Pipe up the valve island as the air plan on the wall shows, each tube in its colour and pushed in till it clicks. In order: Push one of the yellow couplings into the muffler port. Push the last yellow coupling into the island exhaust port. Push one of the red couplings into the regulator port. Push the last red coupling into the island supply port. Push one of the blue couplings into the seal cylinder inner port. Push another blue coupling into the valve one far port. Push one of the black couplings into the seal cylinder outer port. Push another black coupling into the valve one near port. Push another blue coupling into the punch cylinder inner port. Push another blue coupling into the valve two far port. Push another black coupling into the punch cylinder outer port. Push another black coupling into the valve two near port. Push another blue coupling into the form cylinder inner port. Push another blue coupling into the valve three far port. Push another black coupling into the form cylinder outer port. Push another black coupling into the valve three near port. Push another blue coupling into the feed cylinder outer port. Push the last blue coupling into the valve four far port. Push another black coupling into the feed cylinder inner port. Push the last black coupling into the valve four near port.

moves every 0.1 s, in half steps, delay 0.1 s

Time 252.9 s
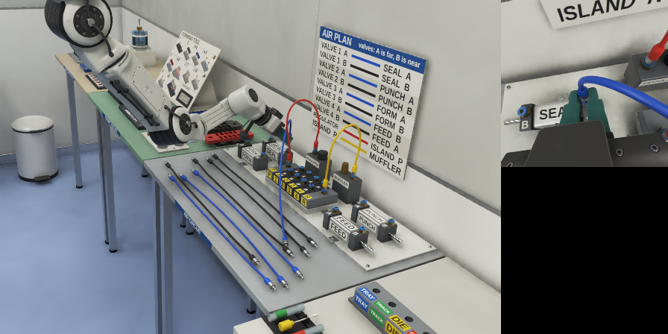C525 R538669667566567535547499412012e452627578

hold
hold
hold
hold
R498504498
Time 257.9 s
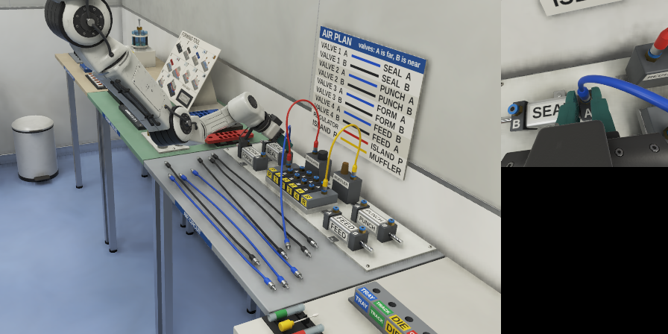C525 R538674667566567535547499412020e453627578

hold
hold
hold
hold
hold
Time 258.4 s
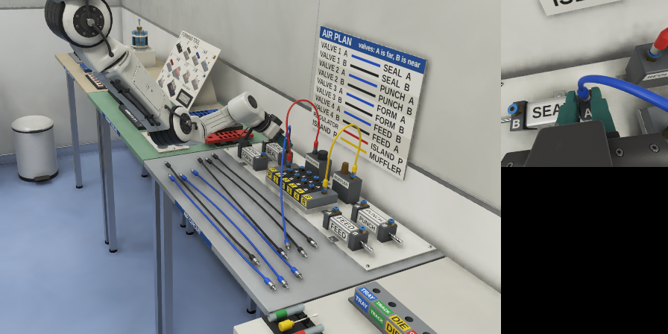C525 R538674667566567535547499412020e453627578

hold
hold
hold
hold
hold
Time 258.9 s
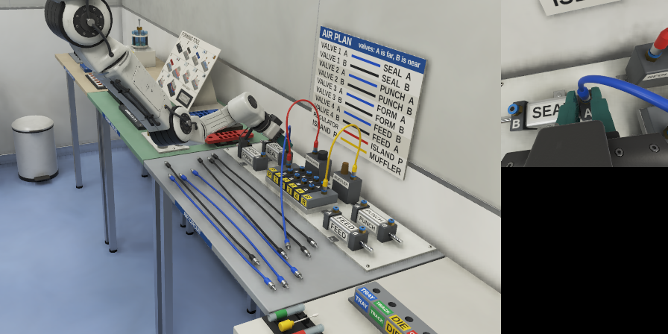C525 R538674667566567535547499412020e453627578

hold
hold
hold
hold
hold
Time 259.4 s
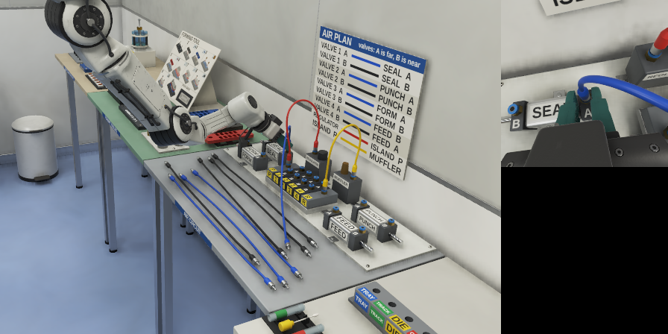C525 R538674667566567535547499412020e453627578

hold
hold
hold
hold
hold
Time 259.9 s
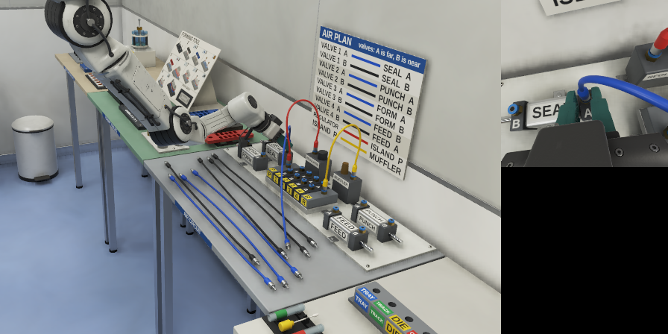C525 R538674667566567535547499412020e453627578

hold
R481488489
R461474478
R436466462498496498500
R421464447494494498500
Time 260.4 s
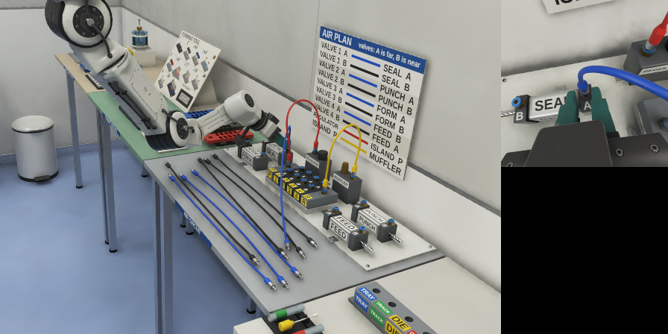C525 R533671664566567535548499412020e447633571

R412466431490494497500
R413468421486492497500
R422476405482488497500
R432480394476486497500
R453486383472484500500
